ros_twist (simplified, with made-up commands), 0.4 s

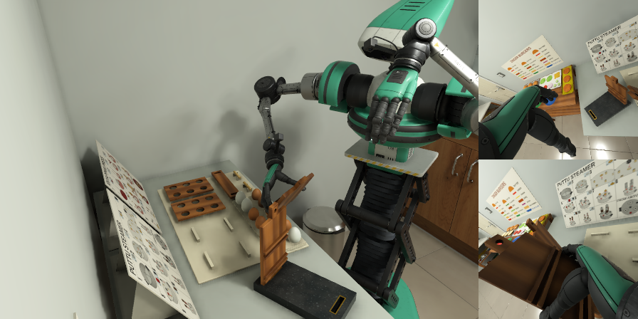R 425 -152 193, 14 89 -44, 95 -25 -21, 96, tips 15 -20 118, 21 114 119, 4 114 121, -13 114 118, -27 105 102. L 456 125 512, 0 0 -100, -100 0 0, 96, tips 15 12 123, 21 -106 124, 4 -106 125, -13 -107 122, -28 -104 102. Base. Camera 1245 402 829, -66 -61 -44, -66 75 -4

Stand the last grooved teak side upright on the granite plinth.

right_twist: {linear: {x: -0.009, y: 0.134, z: 0.019}, angular: {x: 0.61, y: -0.18, z: 0.34}}
right_gripper: {position: 0.096}
right_thumb: {thumb_x: 0.000, thumb_y: -0.003, thumb_z: 0.000}
right_index: {index_x: 0.000, index_y: 0.000, index_z: 0.000}
right_middle: {middle_x: 0.000, middle_y: 0.000, middle_z: 0.000}
right_ring: {ring_x: -0.003, ring_y: -0.003, ring_z: 0.003}
right_little: {little_x: 0.000, little_y: 0.000, little_z: 0.000}
left_twist: {linear: {x: 0.000, y: 0.000, z: 0.000}, angular: {x: 0.00, y: 0.00, z: 0.00}}
left_gripper: {position: 0.096}
left_thumb: {thumb_x: 0.000, thumb_y: 0.000, thumb_z: 0.000}
left_index: {index_x: 0.000, index_y: 0.000, index_z: 0.000}
left_middle: {middle_x: 0.000, middle_y: 0.000, middle_z: 0.000}
left_ring: {ring_x: 0.000, ring_y: 0.000, ring_z: 0.000}
left_little: {little_x: 0.000, little_y: 0.000, little_z: 0.000}
cmd_vel: {linear: {x: 0.000, y: 0.000}, angular: {z: 0.000}}
